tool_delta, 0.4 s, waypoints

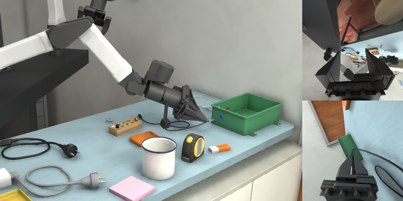R 174 470 1145, 93 36 4, -35 86 37, 1. L -235 298 1527, -19 77 -60, 96 28 6, 75. Camera 514, 1 34 94, 100 -2 0

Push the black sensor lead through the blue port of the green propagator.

R496496504501500500499
